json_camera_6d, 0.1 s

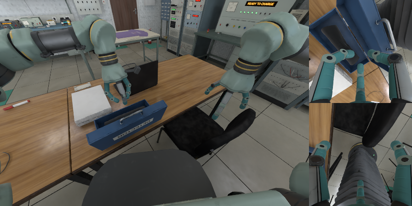R 274 4 423, 0 70 71, 36 66 -66, 142, tips 0 -82 146, 71 41 147, -71 41 147. L -137 -17 447, 13 83 55, 51 42 -75, 36, tips 0 27 146, 21 -13 145, -22 -13 145. Base. Head -6 45. Camera 1302, 0 -70 -71
{"right": {"position": [0.274, 0.004, 0.423], "rotation": [0.932, -0.257, 0.256, 0.362, 0.661, -0.657], "gripper": 0.142, "thumb": [0.000, -0.082, 0.146], "index": [0.071, 0.041, 0.147], "middle": [-0.071, 0.041, 0.147]}, "left": {"position": [-0.137, -0.017, 0.447], "rotation": [0.848, -0.380, 0.370, 0.514, 0.415, -0.751], "gripper": 0.036, "thumb": [0.000, 0.027, 0.146], "index": [0.021, -0.013, 0.145], "middle": [-0.022, -0.013, 0.145]}, "base": [0.000, 0.000, 0.000], "head": [-0.105, 0.784]}

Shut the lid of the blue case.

{"right": {"position": [0.274, 0.004, 0.423], "rotation": [0.932, -0.257, 0.256, 0.362, 0.662, -0.656], "gripper": 0.142, "thumb": [0.000, -0.082, 0.147], "index": [0.071, 0.041, 0.147], "middle": [-0.071, 0.041, 0.147]}, "left": {"position": [-0.117, 0.002, 0.406], "rotation": [0.848, -0.376, 0.374, 0.513, 0.401, -0.759], "gripper": 0.044, "thumb": [0.000, 0.030, 0.147], "index": [0.026, -0.015, 0.147], "middle": [-0.026, -0.015, 0.147]}, "base": [0.000, 0.000, 0.000], "head": [-0.106, 0.784]}
